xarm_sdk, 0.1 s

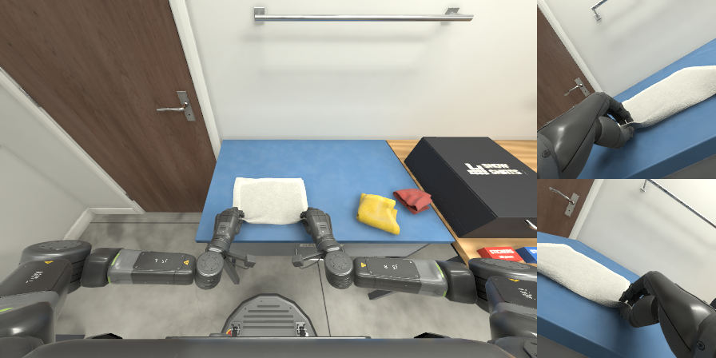R 397 -132 181, 57 17 -81, 82 0 58, 2, tips 15 38 124, 22 56 126, 4 55 125, -12 54 120, -28 49 109. L 396 102 181, 57 -18 -80, -82 0 -58, 2, tips 16 -40 123, 22 -57 125, 5 -56 125, -12 -54 120, -27 -53 109. Base. Head 0 48. Camera 75 0 772, 66 0 -75, 0 -100 0
right.set_servo_cartesian([396.9, -132.2, 181.0, 144.5, -8.0, 95.6])
right.set_gripper_position(16)
right.move_thumb(15.4, 38.4, 124.0)
right.move_index(22.3, 55.7, 126.3)
right.move_middle(3.8, 54.6, 125.1)
right.move_ring(-12.1, 53.8, 120.4)
right.move_little(-27.6, 49.5, 109.4)
left.set_servo_cartesian([396.1, 102.0, 181.4, -144.4, -8.3, -95.8])
left.set_gripper_position(19)
left.move_thumb(15.9, -39.7, 123.3)
left.move_index(21.5, -57.4, 125.3)
left.move_middle(4.7, -56.4, 125.2)
left.move_ring(-12.4, -54.3, 120.2)
left.move_little(-27.1, -52.7, 109.5)
base.move(0.0, 0.0, 0.0)
head.move(-0.1, 48.0)

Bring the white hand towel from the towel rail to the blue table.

right.set_servo_cartesian([397.0, -132.2, 180.8, 144.5, -8.0, 95.6])
right.set_gripper_position(2)
right.move_thumb(17.6, 58.4, 115.7)
right.move_index(20.2, 40.6, 120.3)
right.move_middle(4.1, 50.3, 122.7)
right.move_ring(-12.1, 53.7, 120.4)
right.move_little(-27.6, 49.4, 109.4)
left.set_servo_cartesian([398.0, 101.9, 179.9, -144.5, -8.3, -95.8])
left.set_gripper_position(0)
left.move_thumb(17.8, -58.4, 115.4)
left.move_index(19.9, -45.5, 121.3)
left.move_middle(4.2, -50.7, 123.0)
left.move_ring(-12.4, -54.1, 120.1)
left.move_little(-27.2, -53.4, 109.4)
